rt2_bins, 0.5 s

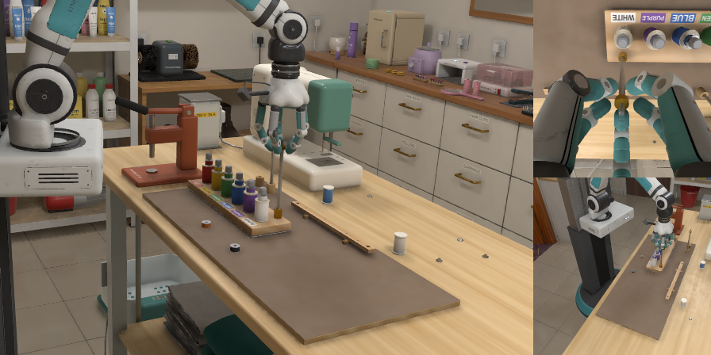R 544 9 1004, 1 -1 -100, 60 80 0, 26, tips 0 -21 146, 20 -6 147, 13 17 146, -13 17 146, -20 -6 146. Camera 179 -1447 1410, 21 93 -31, 98 -21 5

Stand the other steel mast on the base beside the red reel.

0 130 143 160 128 128 128 196 128 128 128 128 128 128 128 128 128 128 128 128 128 128 128
